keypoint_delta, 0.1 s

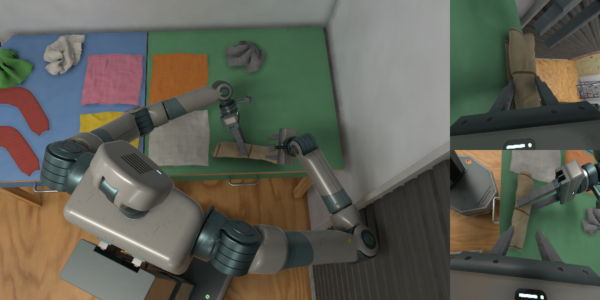R 182 1418 520, -32 90 31, 8 -30 95, 60. L 88 1493 543, 35 64 -68, -6 -71 -70, 55. Base. Camera 2357, 1 94 34, 100 -1 0

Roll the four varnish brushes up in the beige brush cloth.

R497504487500501507500492513 L501508512499475492497481471 B500500500
